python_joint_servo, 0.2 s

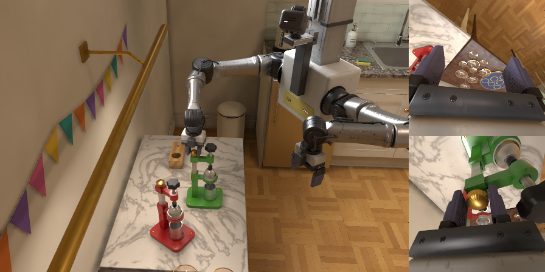R joints 92 20 -102 83 -87 79 -168, 576 -60 1063, 0 0 -100, -77 63 0, 36. L joints -14 108 23 122 109 -87 38, 375 410 1227, 0 0 -100, 0 100 0, 94. Torso joints 432. Base. Camera 1107 1126 2057, -36 -74 -57, -90 44 0
right.servo_j([1.603, 0.343, -1.774, 1.452, -1.518, 1.383, -2.926])
right.gripper.move(0.036)
left.servo_j([-0.252, 1.889, 0.401, 2.136, 1.902, -1.518, 0.661])
left.gripper.move(0.094)
torso.move(0.432)
base.move(0.000, 0.000, 0.000)

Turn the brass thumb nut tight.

right.servo_j([1.603, 0.343, -1.774, 1.452, -1.519, 1.382, -2.922])
right.gripper.move(0.001)
